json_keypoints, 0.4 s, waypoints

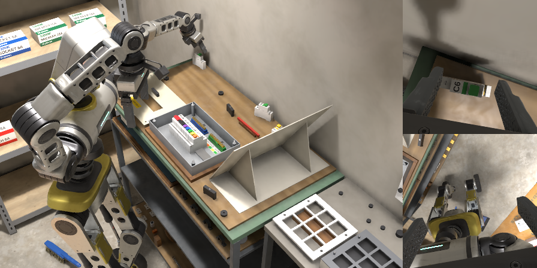R 297 -167 533, 0 0 -100, 0 -100 0, 110. L 247 852 114, 28 36 -89, 78 -62 0, 64. Base. Camera 664 -1083 1281, -16 74 -66, 98 19 -3
{"right": {"points": [297.2, -167.3, 653.0, 297.3, -102.1, 533.1, 297.3, -232.1, 532.9]}, "left": {"points": [212.8, 809.1, 220.9, 279.6, 826.0, 114.0, 213.7, 878.2, 114.1]}, "base": [0.0, 0.0, 0.000]}

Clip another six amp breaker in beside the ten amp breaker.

{"right": {"points": [297.4, -167.1, 652.9, 297.5, -101.9, 533.0, 297.5, -231.9, 532.8]}, "left": {"points": [213.8, 809.1, 180.6, 280.6, 825.7, 73.7, 214.7, 877.9, 73.7]}}
